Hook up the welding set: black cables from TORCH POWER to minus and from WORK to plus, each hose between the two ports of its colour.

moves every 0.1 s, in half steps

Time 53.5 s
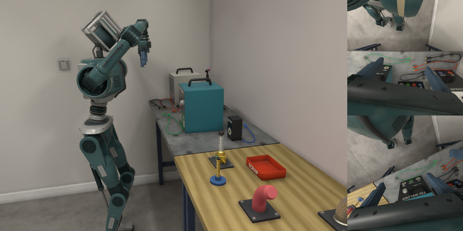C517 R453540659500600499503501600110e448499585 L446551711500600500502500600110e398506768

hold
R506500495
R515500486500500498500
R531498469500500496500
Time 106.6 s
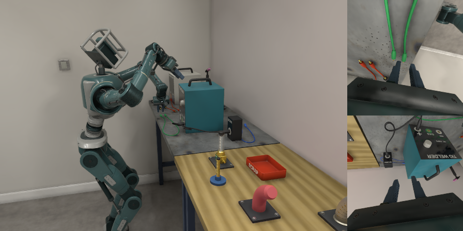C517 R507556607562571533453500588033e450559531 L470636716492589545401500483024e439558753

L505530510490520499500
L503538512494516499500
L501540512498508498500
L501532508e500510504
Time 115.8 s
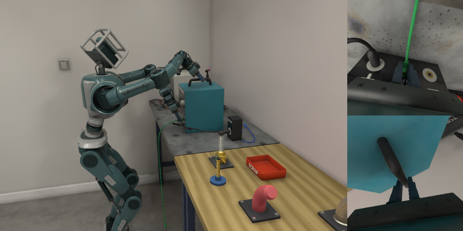C517 R543571665565571529488472595016e480552582 L504635657541591505487500599013e455561722

hold
hold
hold
hold
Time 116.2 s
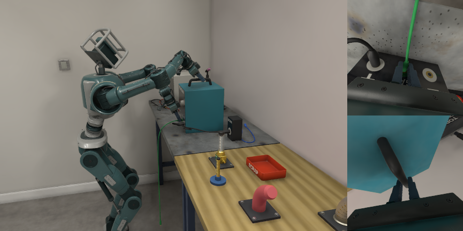C517 R543571665565571529488472595016e480552582 L504635657541591505487500599013e455561722

hold
hold
hold
hold
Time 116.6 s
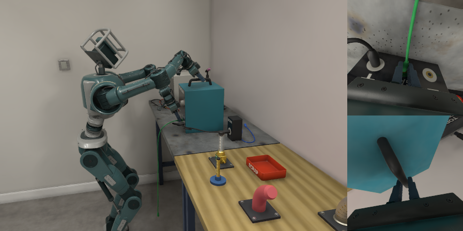C517 R543571665565571529488472595016e480552582 L504635657541591505487500599013e455561722

hold
hold
hold
hold
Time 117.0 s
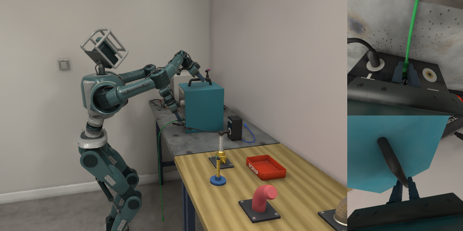C517 R543571665565571529488472595016e480552582 L504635657541591505487500599013e455561722

hold
hold
hold
hold
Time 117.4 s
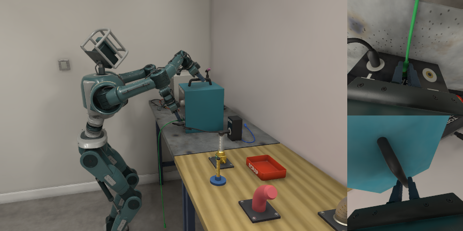C517 R543571665565571529488472595016e480552582 L504635657541591505487500599013e455561722

hold
hold
hold
hold
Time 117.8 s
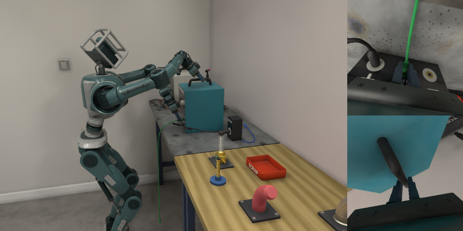C517 R543571665565571529488472595016e480552582 L504635657541591505487500599013e455561722

hold
hold
hold
hold
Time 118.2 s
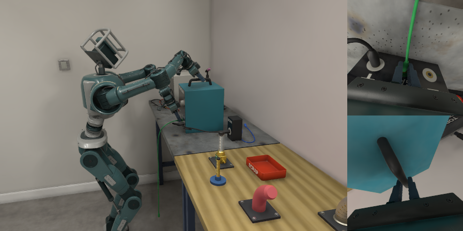C517 R543571665565571529488472595016e480552582 L504635657541591505487500599013e455561722

hold
hold
hold
hold
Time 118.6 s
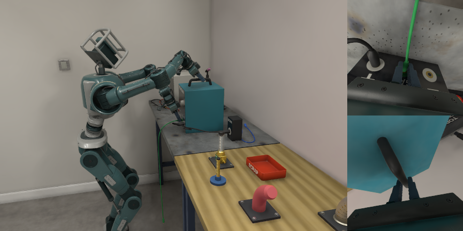C517 R543571665565571529488472595016e480552582 L504635657541591505487500599013e455561722

hold
hold
hold
hold
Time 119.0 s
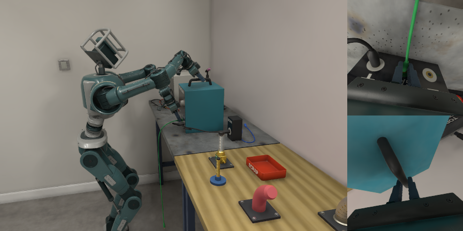C517 R543571665565571529488472595016e480552582 L504635657541591505487500599013e455561722

hold
hold
hold
hold
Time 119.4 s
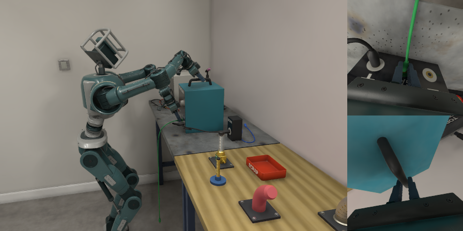C517 R543571665565571529488472595016e480552582 L504635657541591505487500599013e455561722

hold
hold
hold
hold
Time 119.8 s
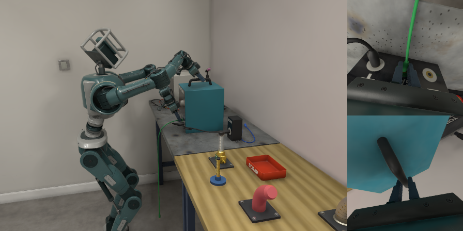C517 R543571665565571529488472595016e480552582 L504635657541591505487500599013e455561722

hold
hold
hold
hold
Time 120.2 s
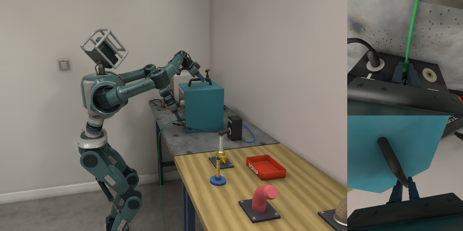C517 R543571665565571529488472595016e480552582 L504635657541591505487500599013e455561722

hold
hold
hold
hold
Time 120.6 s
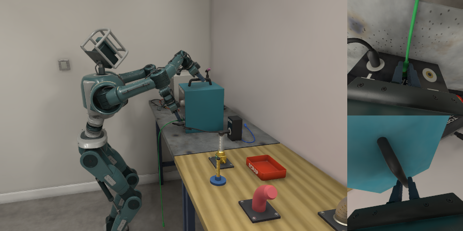C517 R543571665565571529488472595016e480552582 L504635657541591505487500599013e455561722

hold
hold
hold
hold
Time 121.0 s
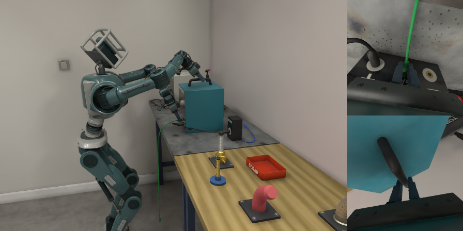C517 R543571665565571529488472595016e480552582 L504635657541591505487500599013e455561722

hold
hold
hold
hold
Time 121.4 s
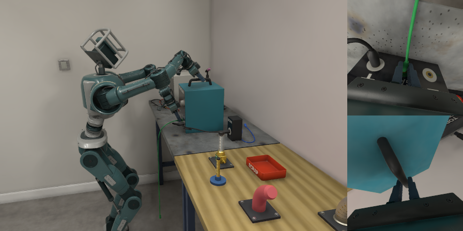C517 R543571665565571529488472595016e480552582 L504635657541591505487500599013e455561722

hold
hold
hold
hold
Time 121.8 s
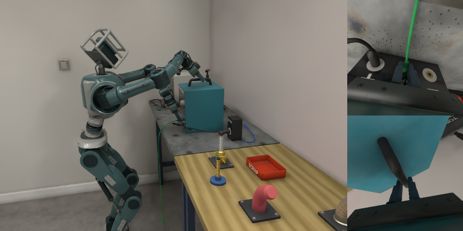C517 R543571665564571529488472595016e480552582 L504635657541591505487500599013e455561722

hold
hold
hold
hold
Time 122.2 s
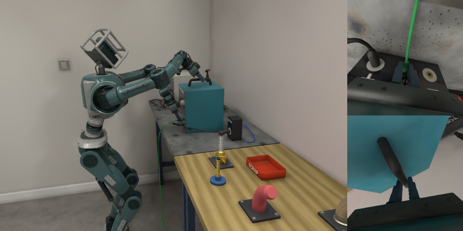C517 R543571665564571529488472595016e480552582 L504635657541591505487500599013e455561722

hold
hold
hold
hold
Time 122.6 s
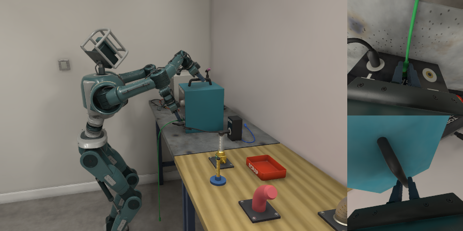C517 R543571665564571529488472595016e480552582 L504635657541591505487500599013e455561722

hold
hold
hold
hold
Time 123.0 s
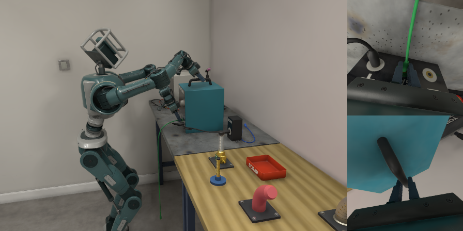C517 R543571665564571529488472595016e480552582 L504635657541591505487500599013e455561722

hold
hold
hold
hold
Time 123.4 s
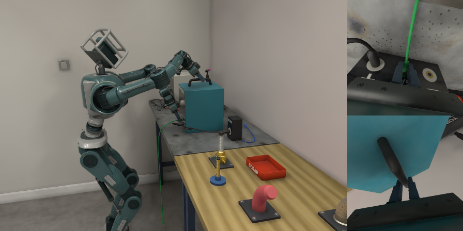C517 R543571665564571529488472595016e480552582 L504635657541591505487500599013e455561722

hold
hold
hold
hold
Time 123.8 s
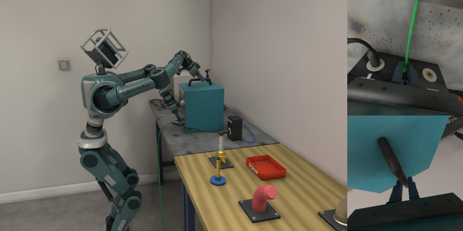C517 R543571665564571529488472595016e480552582 L504635657541591505487500599013e455561722

hold
hold
hold
hold
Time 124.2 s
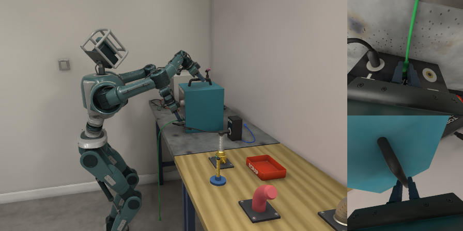C517 R543571665564571529488472595016e480552582 L504635657541591505487500599013e455561722

hold
hold
hold
hold
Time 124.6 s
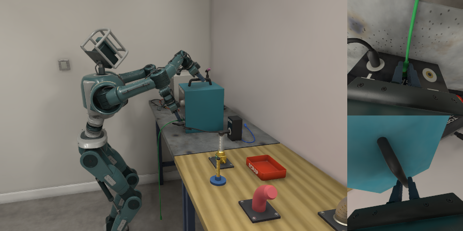C517 R543571665564571529488472595016e480552582 L504635657541591505487500599013e455561722

hold
hold
hold
hold
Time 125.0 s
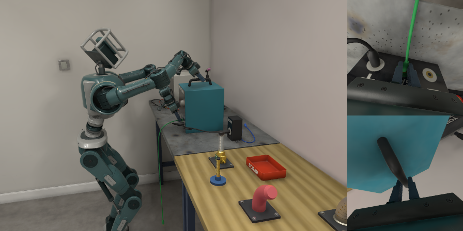C517 R543571665564571529488472595016e480552582 L504635657541591505487500599013e455561722

hold
hold
hold
hold
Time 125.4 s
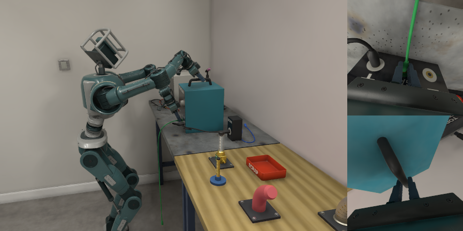C517 R543571665564571529488472595016e480552582 L504635657541591505487500599013e455561722

hold
hold
hold
hold
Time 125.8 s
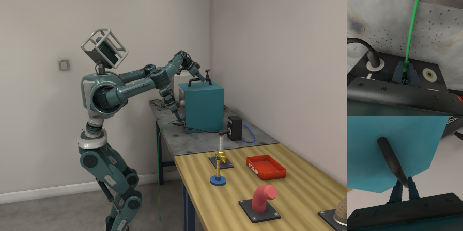C517 R543571665564571529488472595016e480552582 L504635657541591505487500599013e455561722

hold
hold
hold
hold
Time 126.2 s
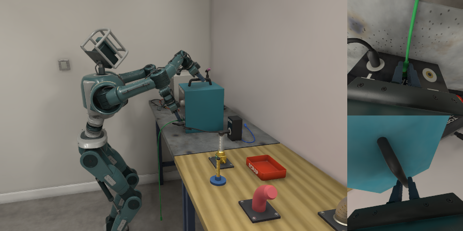C517 R543571665564571529488472595016e480552582 L504635657541591505487500599013e455561722

hold
hold
hold
hold
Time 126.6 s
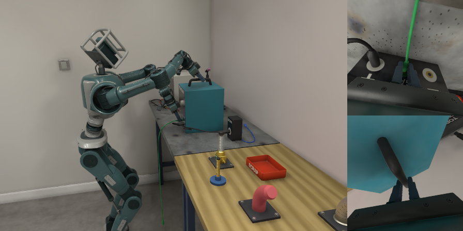C517 R543571665564571529488472595016e480552582 L504635657541591505487500599013e455561722

hold
hold
hold
hold
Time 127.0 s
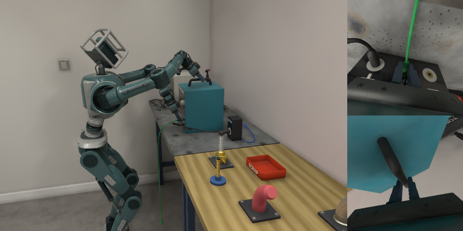C517 R543571665564571529488472595016e480552582 L504635657541591505487500599013e455561722

hold
hold
hold
hold
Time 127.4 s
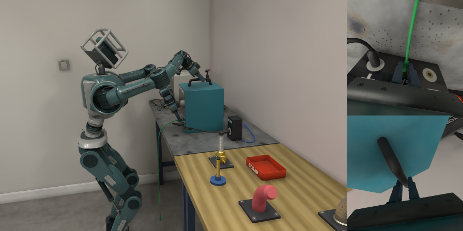C517 R543571665564571529488472595016e480552582 L504635657541591505487500599013e455561722

hold
hold
hold
hold
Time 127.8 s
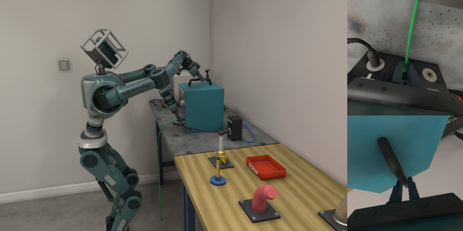C517 R543571665564571529488472595016e480552582 L504635657541591505487500599013e455561722

hold
hold
hold
hold
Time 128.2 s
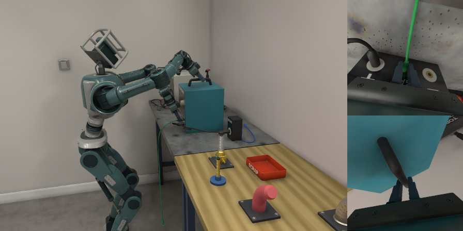C517 R543571665564571529488472595016e480552582 L504635657541591505487500599013e455561722

hold
hold
hold
hold
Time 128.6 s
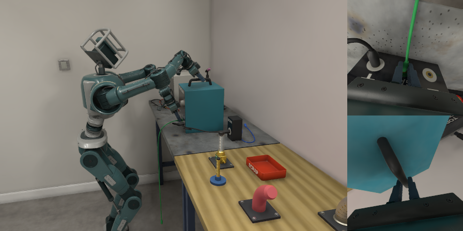C517 R543571665564571529488472595016e480552582 L504635657541591505487500599013e455561722

hold
hold
hold
hold
